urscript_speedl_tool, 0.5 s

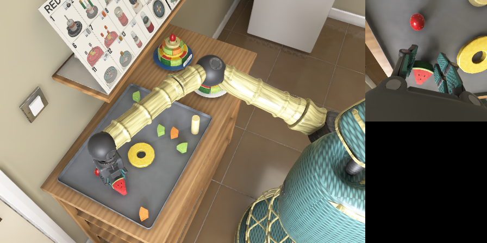R -233 1132 497, 0 100 1, 82 -1 58, 49. Camera 2036, 1 84 54, 100 -1 0

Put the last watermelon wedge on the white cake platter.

speedl(in_tool([0.035, 0.134, -0.074, 0.00, -0.01, -0.06]), a=5)
rq_move(147)
